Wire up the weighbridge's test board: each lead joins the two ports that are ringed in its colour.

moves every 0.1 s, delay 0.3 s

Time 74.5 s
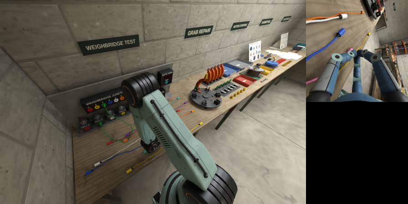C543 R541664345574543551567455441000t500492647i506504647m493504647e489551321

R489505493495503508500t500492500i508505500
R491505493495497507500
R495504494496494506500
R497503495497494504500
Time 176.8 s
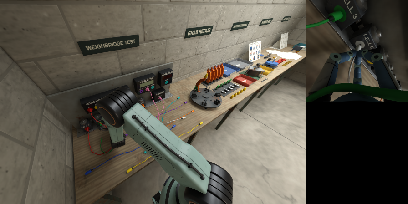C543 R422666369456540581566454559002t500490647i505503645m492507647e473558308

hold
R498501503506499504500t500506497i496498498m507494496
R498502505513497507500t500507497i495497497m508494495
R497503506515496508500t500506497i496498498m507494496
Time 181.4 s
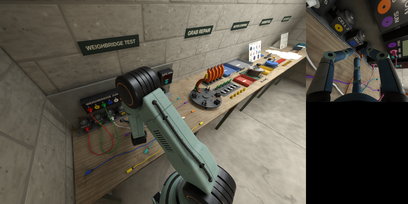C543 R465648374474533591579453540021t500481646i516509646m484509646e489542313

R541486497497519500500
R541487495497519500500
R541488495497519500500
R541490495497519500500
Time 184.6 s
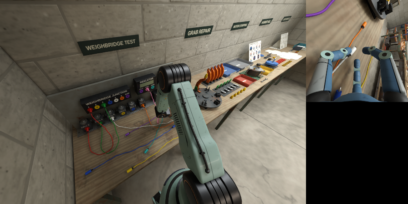C543 R562667385577557528556459428032t500476646i521512646m479512646e520550338

R505503486
R505500486
R504500489
R502500494
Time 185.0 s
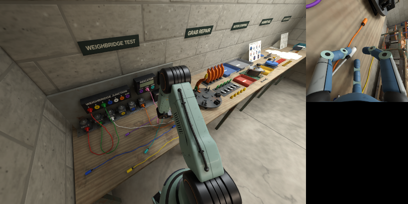C543 R565671382577557527556459428032t500476646i521512646m479512646e521551339

R501500497
hold
hold
R496501501500501500500t500504500i496498500m504498500
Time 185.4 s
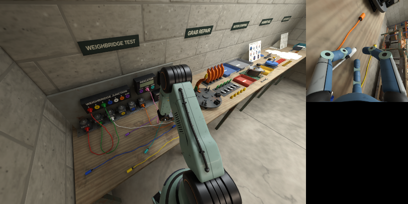C543 R566670379577557527556459428032t500476646i521512646m479512646e521551338

R492501502
R491501502500502500500t500504500i496498500
R491502502t500503499i495497498m504497498
R493504502500501500500t500513494i483490491m516490491
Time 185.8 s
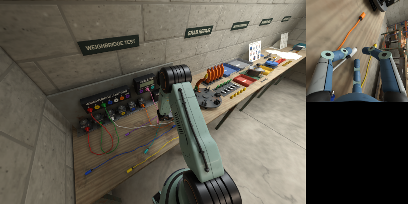C543 R565671379577557527555459427029t500478646i519511647m480511646e521551338

R496506501t500504499i494497498m505497498
R498507500t500510496i487493493m513493493
R499507500t500493504i509505505m492505505
hold
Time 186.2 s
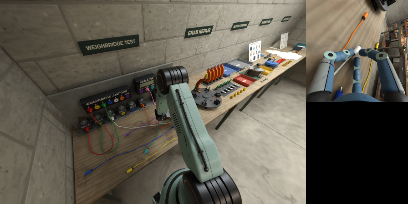C543 R562672380578557525554459426007t500487643i509505642m490505642e518552339

Rt500491504i510506505m489505506
Rt500491504i505503502m491504504
Rt500490504m490504504
Rt500489504m490503504
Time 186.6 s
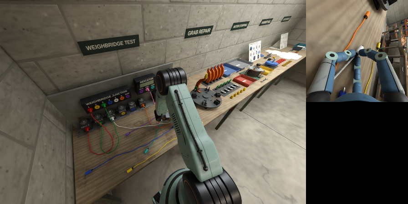C543 R561674380578557525554459426012t500487644i513508646m489508644e518554340

Rt500489505i499500500m489503504
Rt500499503i495497500m500498502
Rt500501502m501497501
Rt500503501i495497500m503496500
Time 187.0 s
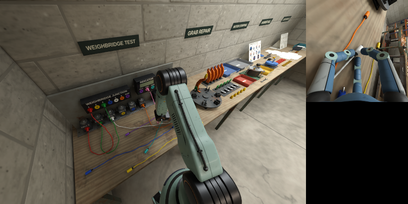C543 R561673380578557525554459426017t500485645i517509647m487510646e518554340

R502504500t500503501i495497500m504495500
Rt500503501i495497500
Rt500497501i495497500m498498500
Rt500502499i495497497m503495497
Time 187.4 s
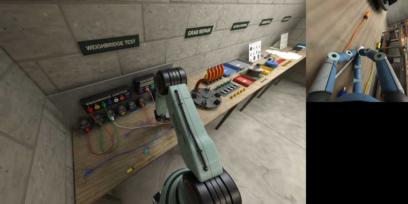C543 R561674380578557526554459426007t500490646i511506647m491508647e518554340

Rt500503499i494496496m505494497
R501503500500501498500
R500502500501501493500
R500502499503500490500i494497497
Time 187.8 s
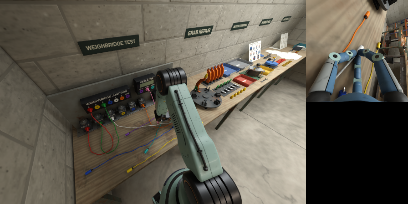C543 R561674380578557526554459426005t500491646i510506647m491508647e518554340

R500502499503500489500
R500499500503500491500
R500497500
R500493500
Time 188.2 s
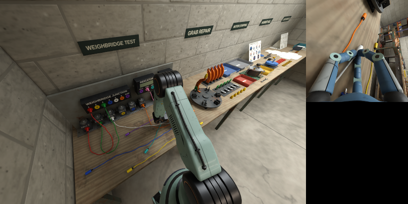C543 R561673380585546527548456424003t500490647i508504646m492507647e514560342

R500488500
R500482500
R500478500
R501481499
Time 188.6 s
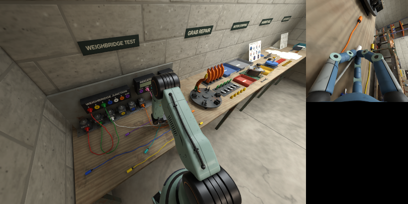C543 R561670380586542528546455424002t500490647i506503645m492507647e513560341

R501490499
hold
hold
R497495494500499500500
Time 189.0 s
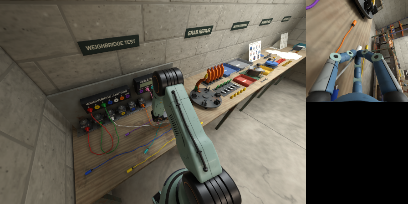C543 R561663380586542528547455424002t500490647i506503645m492507647e514553338

R494489486500497500500
R490484479500496500500
R487481476500495499500
R481478474500493499500
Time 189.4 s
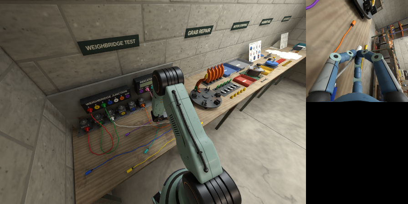C543 R560661377586542529548455425002t500490647i506503645m492507647e513550336

R475477473500491500500
R467476475500488500500
R461476478499487500500
R457478481499487499500
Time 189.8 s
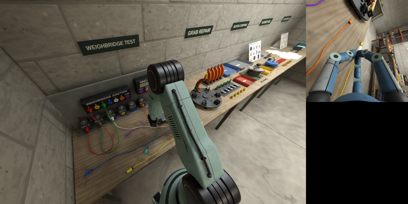C543 R551652366582542539556455430002t500490647i506503645m492507647e508540325

R454479484500486499500
R453480485500485500500
R454480485500485500500
R453480486500484500500
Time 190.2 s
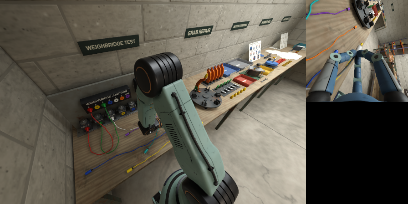C543 R536643359574542553567454442002t500490647i506503645m492507647e503533314

R454482489500484500500
R456485493500483500500
R461489497500482500500
R464492501500482500500
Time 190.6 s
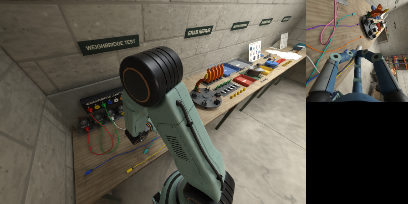C543 R515634353559542569579455459002t500490647i506503645m492507647e500525299

R466494504500481500500
R468495505500482500500
R468495505500481500500
R468495505501481500500
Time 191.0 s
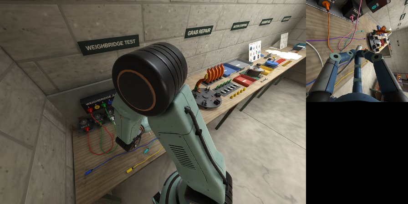C543 R495629353536541584588454485002t500490647i506503645m492507647e500521289

R468495505501481500500
R467495505500481500500
R468494505500482501500
R468494506500481501500
